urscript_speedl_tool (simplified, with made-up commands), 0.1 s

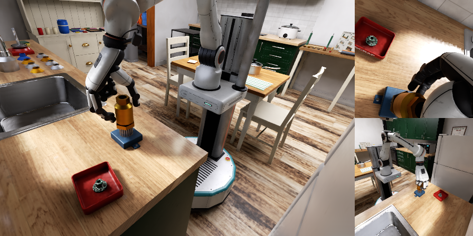R -158 315 517, 34 92 18, -82 39 -41, 69, tips 21 22 177, 34 112 178, 9 111 178, -14 57 94, -31 56 84. Base. Camera 449, 4 55 84, 100 -7 0

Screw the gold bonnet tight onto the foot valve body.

speedl(in_tool([0.004, -0.002, 0.001, 0.00, -0.60, -1.49]), a=5)
rq_move(127)
set_thumb([0.000, 0.000, 0.000])
set_index([0.000, 0.000, 0.000])
set_middle([0.000, 0.000, 0.000])
set_ring([0.000, 0.000, 0.000])
set_little([0.000, 0.000, 0.000])
set_base([0.000, 0.000, 0.00])
